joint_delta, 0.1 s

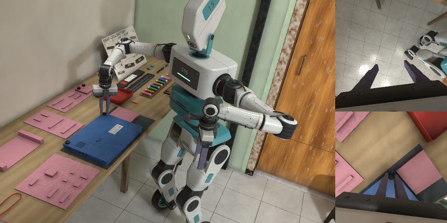R joints 67 68 -78 113 -102 84 152, 403 -329 48, 0 0 -100, -95 32 0, 21. L joints 80 89 -70 133 -83 97 9, 304 355 175, 0 -1 -100, -57 -82 1, 94. Torso joints 366. Base. Camera 1185 1168 1094, -55 -66 -51, -81 58 12

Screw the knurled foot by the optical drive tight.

R494499507500499503600489 B500500500
